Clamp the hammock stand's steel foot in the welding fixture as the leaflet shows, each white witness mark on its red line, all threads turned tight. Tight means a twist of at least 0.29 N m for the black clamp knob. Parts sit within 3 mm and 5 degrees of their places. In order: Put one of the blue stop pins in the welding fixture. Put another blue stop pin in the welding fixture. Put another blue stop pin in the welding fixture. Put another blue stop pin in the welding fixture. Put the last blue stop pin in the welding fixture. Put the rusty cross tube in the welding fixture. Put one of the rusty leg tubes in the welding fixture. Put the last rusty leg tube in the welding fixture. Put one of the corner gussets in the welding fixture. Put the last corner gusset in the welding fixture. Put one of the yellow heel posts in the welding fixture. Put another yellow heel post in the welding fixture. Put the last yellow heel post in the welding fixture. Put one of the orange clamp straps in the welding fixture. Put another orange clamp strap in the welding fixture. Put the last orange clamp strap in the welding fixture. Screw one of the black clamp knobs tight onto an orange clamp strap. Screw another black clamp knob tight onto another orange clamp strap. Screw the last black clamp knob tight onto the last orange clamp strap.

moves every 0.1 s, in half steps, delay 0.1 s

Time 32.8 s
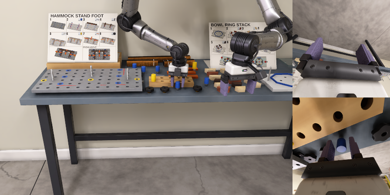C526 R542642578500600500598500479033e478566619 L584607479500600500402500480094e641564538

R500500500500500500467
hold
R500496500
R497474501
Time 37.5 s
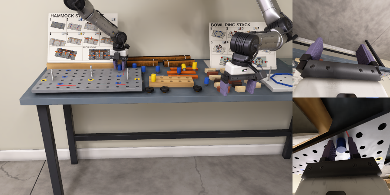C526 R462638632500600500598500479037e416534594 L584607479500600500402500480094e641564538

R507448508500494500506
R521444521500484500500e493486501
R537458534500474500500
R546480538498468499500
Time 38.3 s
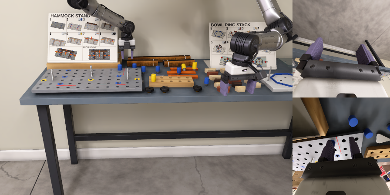C526 R476626644500600500599500513043e422536603 L584607479500600500402500480094e641564538

R539526535500472500500
R523534520500484500500e530532511
R510530507502492501500
hold
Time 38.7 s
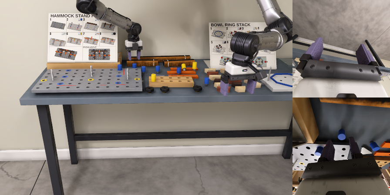C526 R483632650500600499596500529043e429543607 L585607479500600500402500480094e641564538

R499502502
hold
hold
R500512500
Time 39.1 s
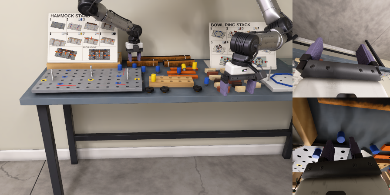C526 R483633650500600500595500530043e429543607 L584607479500600500402500480094e641564538

R497526501498500499500
R498538499
R498540499
R500532500
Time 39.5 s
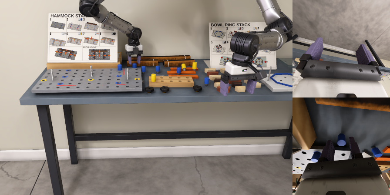C526 R483639650500600499595500530043e432546607 L584607479500600500402500480094e641564538

R502518501
R500508500
hold
hold
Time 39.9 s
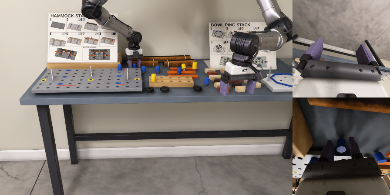C526 R483642650500600499595500530043e433547608 L584607479500600500402500480094e641564538

R500498500500500500460
R500498500500500500460
R500500500500500500460
R500500500500500500461
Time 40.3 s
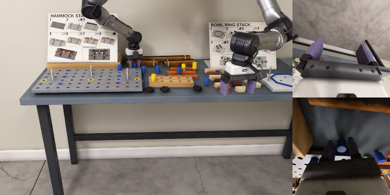C526 R483642650500600500595500530030e433547608 L584607479500600500402500480094e641564538

hold
R500500500
R500496500
R500474500
R500444500
